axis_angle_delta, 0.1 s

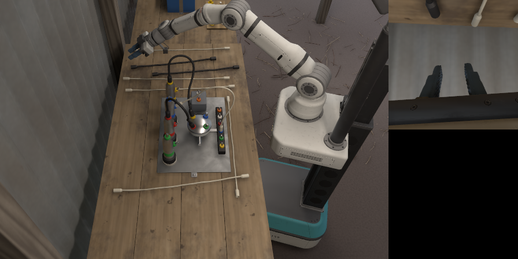R 897 -95 973, 77 27 -58, -38 92 -8, 36. Base. Camera 228 1122 2057, 18 -61 -77, -96 -28 0

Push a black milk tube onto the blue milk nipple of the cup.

position: 0.9 -2.4 -3.8; rotation: 0.63 0.61 0.49 3.6
base: 0.0 0.0 0.0
